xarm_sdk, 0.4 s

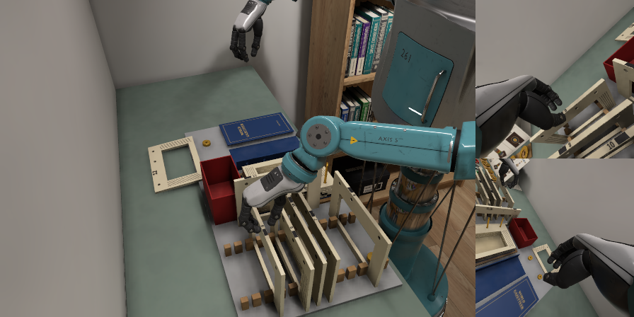R 478 -241 312, 0 0 -100, 91 41 0, 20, tips 15 30 125, 24 64 126, 6 64 125. L 601 235 180, 0 0 -100, -100 1 0, 16, tips 15 -31 124, 24 -63 125, 7 -63 125. Base. Camera 756 698 748, -18 -75 -64, -96 28 -5
right.set_servo_cartesian([478.4, -240.7, 312.1, -179.9, 0.2, 114.4])
right.set_gripper_position(176)
right.move_thumb(14.8, 29.6, 124.8)
right.move_index(24.2, 64.3, 125.9)
right.move_middle(6.0, 64.5, 125.4)
left.set_servo_cartesian([601.4, 234.9, 180.2, -179.9, 0.1, -90.4])
left.set_gripper_position(145)
left.move_thumb(15.3, -31.5, 124.2)
left.move_index(23.7, -63.0, 125.2)
left.move_middle(6.5, -62.7, 125.4)
base.move(0.0, 0.0, 0.0)

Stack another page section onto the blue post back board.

right.set_servo_cartesian([478.5, -240.7, 311.9, -179.9, 0.2, 114.4])
right.set_gripper_position(305)
right.move_thumb(14.8, 19.6, 124.8)
right.move_index(24.2, 73.3, 125.9)
right.move_middle(6.0, 73.5, 125.4)
left.set_servo_cartesian([601.4, 234.8, 174.9, -179.9, 0.1, -90.4])
left.set_gripper_position(149)
left.move_thumb(15.5, -31.1, 124.3)
left.move_index(23.7, -63.1, 125.2)
left.move_middle(6.5, -63.0, 125.4)
